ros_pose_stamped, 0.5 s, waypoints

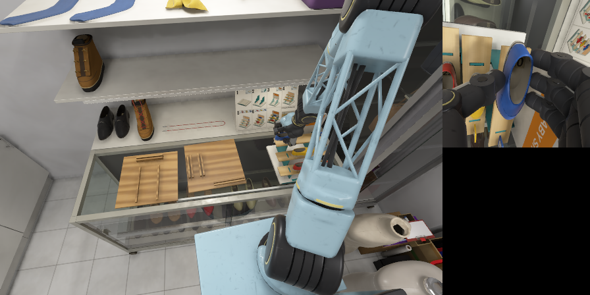R 605 -263 1162, 34 -2 -94, 94 10 33, 27, tips 0 -25 175, 30 23 177, 0 25 178, -30 23 177. Base. Head -12 53. Camera 11 188 1960, 59 -12 -80, -20 -98 0
pose: {position: {x: 0.6049, y: -0.2627, z: 1.1621}, orientation: {x: 0.663, y: 0.729, z: 0.107, w: 0.135}}
gripper: {position: 0.0268}
thumb: {thumb_x: 0.0000, thumb_y: -0.0251, thumb_z: 0.1755}
index: {index_x: 0.0303, index_y: 0.0234, index_z: 0.1774}
middle: {middle_x: 0.0000, middle_y: 0.0249, middle_z: 0.1777}
ring: {ring_x: -0.0303, ring_y: 0.0233, ring_z: 0.1774}
base: {forward: 0.0000, left: 0.0000, turn_left: 0.000}
head: {pan: -0.205, tilt: 0.930}

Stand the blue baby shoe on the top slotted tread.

pose: {position: {x: 0.6033, y: -0.3634, z: 1.1537}, orientation: {x: 0.660, y: 0.734, z: 0.103, w: 0.123}}
gripper: {position: 0.0128}
thumb: {thumb_x: 0.0000, thumb_y: -0.0174, thumb_z: 0.1733}
index: {index_x: 0.0303, index_y: 0.0206, index_z: 0.1768}
middle: {middle_x: 0.0000, middle_y: 0.0195, middle_z: 0.1765}
ring: {ring_x: -0.0303, ring_y: 0.0204, ring_z: 0.1766}
head: {pan: -0.202, tilt: 0.930}
